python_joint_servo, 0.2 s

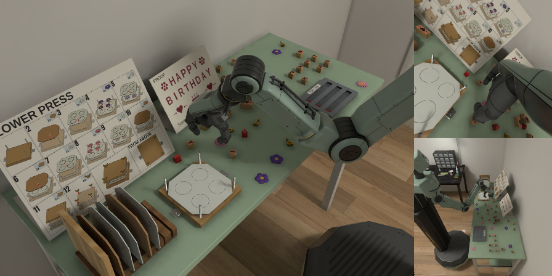R joints -50 31 103 -22 -108 22, 513 422 95, -6 -8 -99, 97 24 -8, 39, tips 20 18 140, 20 98 146, 8 53 90, -14 48 80. Torso joints 535. Base. Camera -67 930 823, 55 -47 -69, -66 -75 -1
arm.servo_j([-0.867, 0.548, 1.802, -0.381, -1.879, 0.390])
arm.gripper.move(0.039)
arm.move_thumb(0.020, 0.018, 0.140)
arm.move_index(0.020, 0.098, 0.146)
arm.move_middle(0.008, 0.053, 0.090)
arm.move_ring(-0.014, 0.048, 0.080)
torso.move(0.535)
base.move(0.000, 0.000, 0.000)

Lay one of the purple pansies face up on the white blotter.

arm.servo_j([-0.751, 0.539, 1.850, -0.289, -1.906, 0.262])
arm.gripper.move(0.031)
arm.move_thumb(0.021, 0.022, 0.130)
arm.move_index(0.022, 0.089, 0.130)
arm.move_ring(-0.014, 0.048, 0.079)
